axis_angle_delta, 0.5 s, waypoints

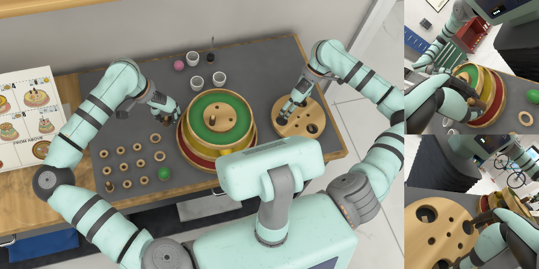R 467 -312 67, 0 0 -100, -39 92 0, 78, tips 13 -6 104, 18 85 106, 4 85 105. L 499 95 185, -1 1 -100, 39 92 0, 11, tips 13 -28 104, 20 -53 106, 5 -51 106. Base. Camera -42 256 1226, 40 -20 -89, -36 -93 5

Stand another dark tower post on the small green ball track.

right position: 0.0 0.0 0.0; rotation: 0.97 -0.21 -0.15 0.1; gripper: 7.8; thumb: 0.0 0.0 0.0; index: 0.0 0.0 0.0; middle: 0.0 0.0 0.0
left position: 1.1 -12.0 0.8; rotation: -0.95 -0.30 -0.12 0.4; gripper: 0.0; thumb: 0.1 -0.8 -0.2; index: -0.1 0.4 -0.1; middle: 0.0 0.4 -0.2
